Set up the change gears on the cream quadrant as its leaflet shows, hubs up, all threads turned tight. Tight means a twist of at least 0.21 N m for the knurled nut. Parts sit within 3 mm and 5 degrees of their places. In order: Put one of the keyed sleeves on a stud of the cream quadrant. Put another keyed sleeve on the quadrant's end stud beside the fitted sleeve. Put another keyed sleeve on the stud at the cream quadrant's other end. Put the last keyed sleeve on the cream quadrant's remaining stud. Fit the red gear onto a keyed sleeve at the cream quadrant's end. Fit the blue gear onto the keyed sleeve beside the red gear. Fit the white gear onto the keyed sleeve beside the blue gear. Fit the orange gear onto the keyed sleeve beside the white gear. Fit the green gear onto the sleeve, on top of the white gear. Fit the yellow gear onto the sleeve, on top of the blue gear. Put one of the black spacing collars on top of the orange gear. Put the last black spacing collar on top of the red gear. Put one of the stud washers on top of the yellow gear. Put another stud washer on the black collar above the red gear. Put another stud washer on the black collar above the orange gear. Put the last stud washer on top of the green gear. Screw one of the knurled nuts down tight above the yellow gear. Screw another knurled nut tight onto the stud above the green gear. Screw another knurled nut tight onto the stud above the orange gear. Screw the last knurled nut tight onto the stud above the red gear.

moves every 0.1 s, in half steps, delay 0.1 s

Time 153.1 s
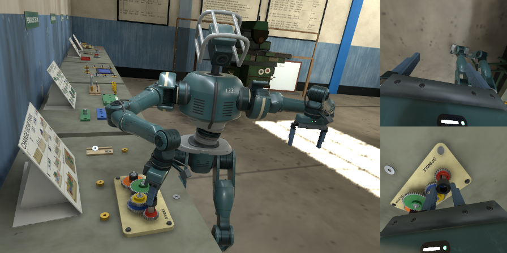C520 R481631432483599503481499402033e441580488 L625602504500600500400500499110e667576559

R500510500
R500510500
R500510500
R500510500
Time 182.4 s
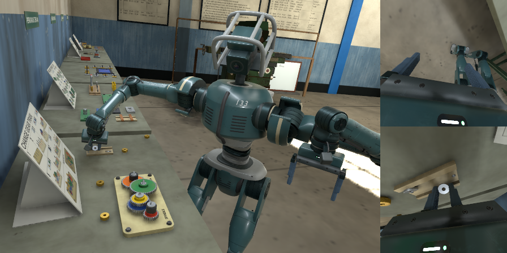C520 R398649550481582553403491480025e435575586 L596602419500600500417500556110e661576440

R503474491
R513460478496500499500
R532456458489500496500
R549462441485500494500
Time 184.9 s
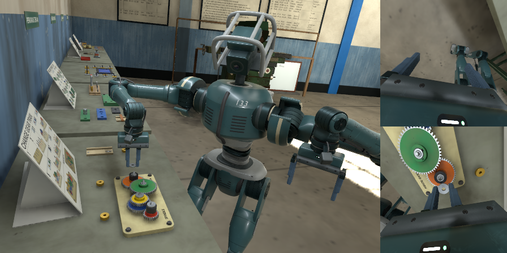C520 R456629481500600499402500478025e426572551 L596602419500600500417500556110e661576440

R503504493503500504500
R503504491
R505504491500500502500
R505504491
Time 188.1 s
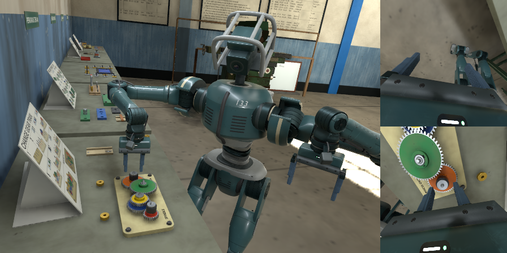C520 R456631480499600499402499478046e426573550 L596602419500600500417500556110e661576440

R450492583487502494500
R447508587487502494500
R447516587487502494500
R445518590485502494500
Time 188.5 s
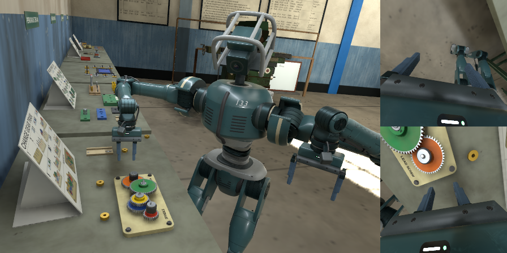C520 R445631499503599488402501480046e432573581 L596602419500600500417500556110e661576440

R447518589485502492500
R447520587485502492500
R445520588485502494500e570496586
R445520590485500494500e573500573
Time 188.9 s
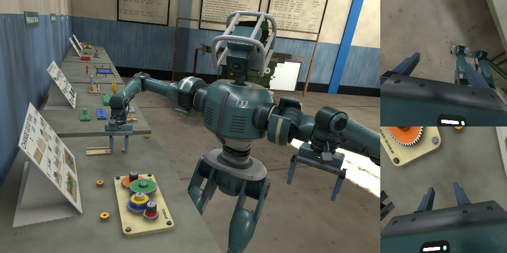C520 R432636519508597476402504481046e448572604 L596602419500600500417500556110e661576440

R447520587485500492500e564502559
R445520588487502494500
R447518583489502496500
R452518581489500496500
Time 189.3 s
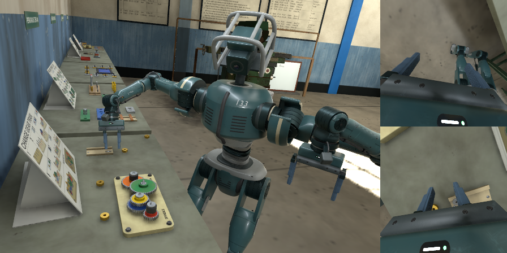C520 R420640538512593466402506482046e460572614 L596602419500600500417500556110e661576440

R462516565493500497500
R471512547
R484506525500500500500
R495502509
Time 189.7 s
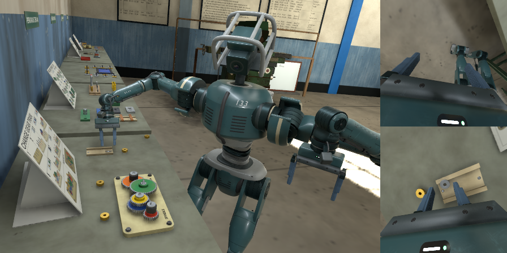C520 R414642549514592462402507482046e463572616 L596602419500600500417500556110e661576440

hold
hold
R501516492e493508497
R503532483
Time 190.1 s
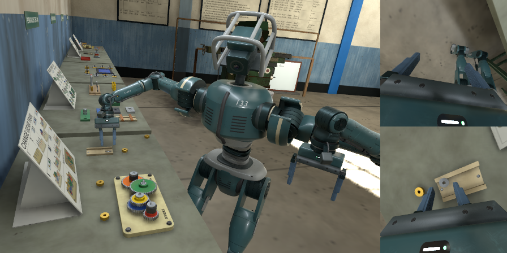C520 R414644549514592462402507482046e463573616 L596602419500600500417500556110e661576440

R503532483
R504526487500500500469
R503514495
hold
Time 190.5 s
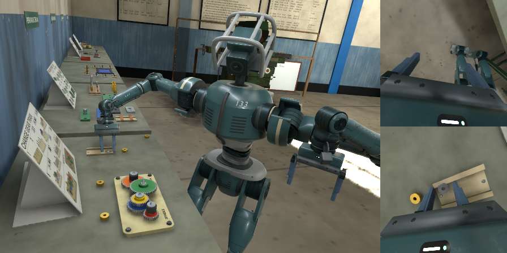C520 R415649546514592463402507482039e460573614 L596602419500600500417500556110e661577440

R502502500
hold
hold
R500498500
R499480504
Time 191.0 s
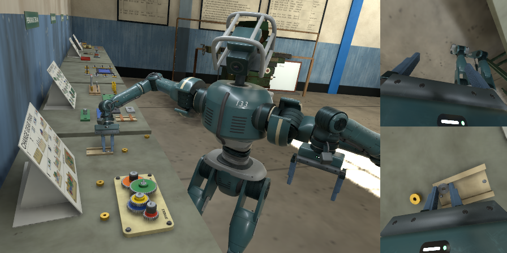C520 R415649546514592463402507482027e460573614 L596602419500600500417500556110e661577440

R500460502502500502500
R518450475507500503500
R537452441509498503500e489496494
R550462421511498504500e475500482
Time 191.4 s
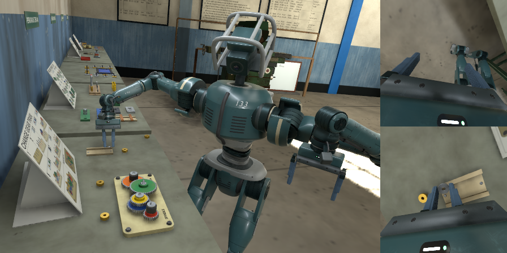C520 R419639540512593466402506481027e461572614 L596602419500600500417500556110e661576440

R555470414513500504500e461500472
R559476414513500504500
R559476412513498504500
R557478412513498504500
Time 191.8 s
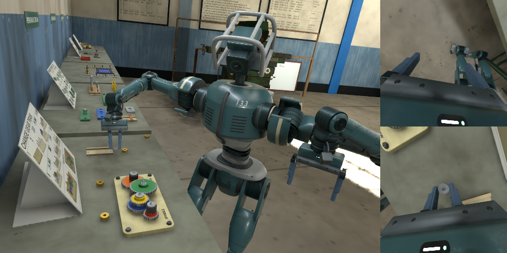C520 R430634523509596475402505481027e453571609 L596602419500600500417500556110e661576440

R557478412513500506500
R557478412513500506500
R559478412513500504500
R558482410513500504500
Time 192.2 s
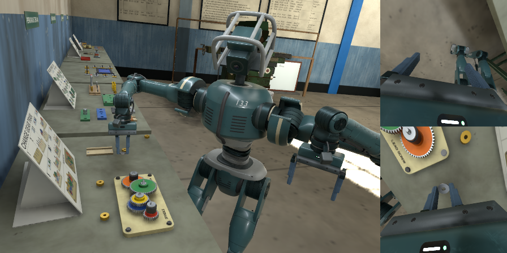C520 R443629504505599485402503481027e438573591 L596602419500600500417500556110e661576440

R558488410513500506500e449498360
R558494410511500504500e465492356
R559502412511500504500e482494359
R557508414509498503500
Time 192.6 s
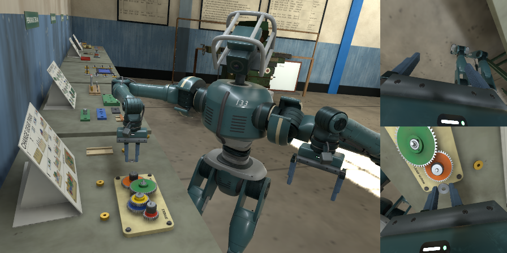C520 R456627484502600495402501481027e427573561 L596602419500600500417500556110e661576440

R552510419507498503500
R539510439
R528506459
R513504482
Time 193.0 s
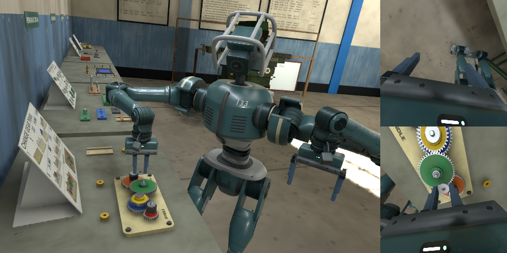C520 R467629468500600500402500480027e428574533 L596602419500600500417500556110e661576440

hold
R500500500
hold
hold
R502502498502500500500
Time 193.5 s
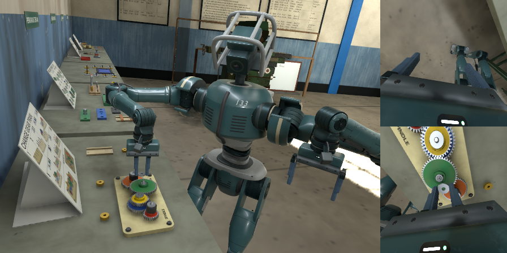C520 R467629467500600499402500480027e428574532 L596602419500600500417500556110e661576440

R505502493504500499500
R507504491
R505504491
R505504491
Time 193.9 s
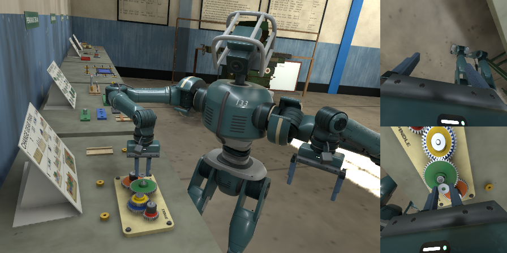C520 R469630465500600501402501480027e429574529 L596602419500600500417500556110e661576440

R507502491
R507502493
R505504493
R503506493
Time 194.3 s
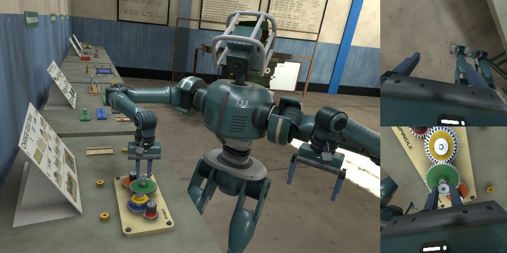C520 R470630464500600501402500480027e429574527 L596602419500600500417500556110e661576440

R501508496
R502510498
R502510500
R500510500
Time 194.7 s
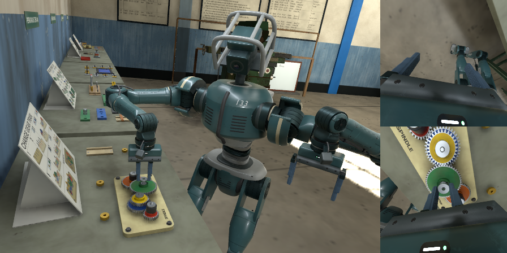C520 R470632463500600501402500480027e429575526 L596602419500600500417500556110e661576440

R500512500
R500512500
R500510500
R500506500
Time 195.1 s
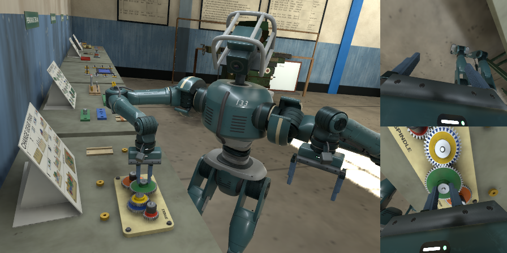C520 R470635463500600501402500480027e429577526 L596602419500600500417500556110e661576440

hold
hold
R500502500502500500511
hold
R500502500500500500500
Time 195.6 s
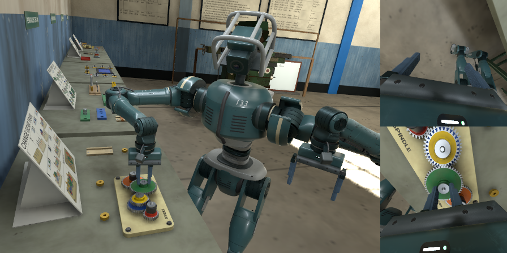C520 R470635463500600502402501480032e430577526 L596602419500600500417500556110e661576440

hold
R500492500
R500476500500498500500
R490462504500488500509
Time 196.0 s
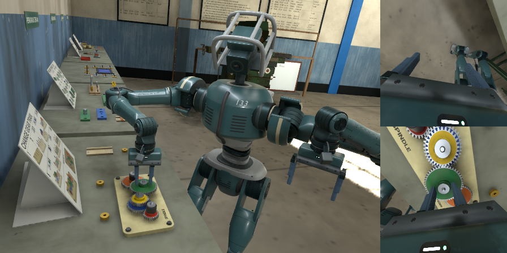C520 R470635463500600501402501480038e430577526 L596602419500600500417500556110e661576440

R463460512500468500500
R438468520500452500500
R425486524498442500500
R417500527500436500500
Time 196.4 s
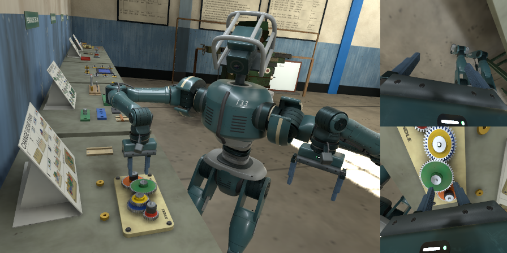C520 R463627465500600501409500460047e428573532 L596602419500600500417500556110e661576440

R417510527500434500500e490496554
R421518525500434500500
R421524525498434500500
R423534526498436500500
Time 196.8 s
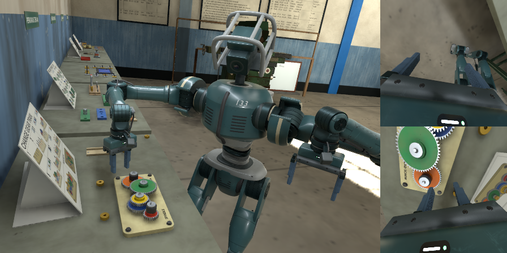C520 R443629472500600500444500417047e426574547 L596602419500600500417500556110e661576440

R431542523500442502500
R442544519500454502500
R459534511500474500500
R473522508500490500500
